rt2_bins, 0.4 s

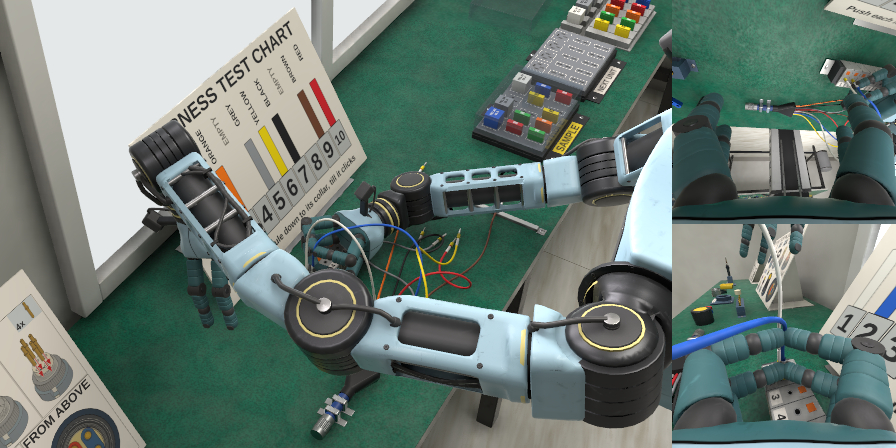R 547 34 78, 29 96 0, 96 -29 0, 0, tips 19 -5 108, 19 6 109, -19 5 109, -19 -5 109. L 561 183 172, -31 -14 -94, 21 -97 8, 112, tips 19 66 131, 19 -66 131, -19 -66 131, -19 66 131. Base. Camera 16 854 1121, 36 -61 -70, -85 -52 1

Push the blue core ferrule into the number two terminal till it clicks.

0 128 126 128 128 128 128 153 128 105 136 128 154 139 128 155 139 128 103 139 128 128 128 128 128 128 0 128 128 128 128 128 128 128 128 128 128 128 128 128 128 128
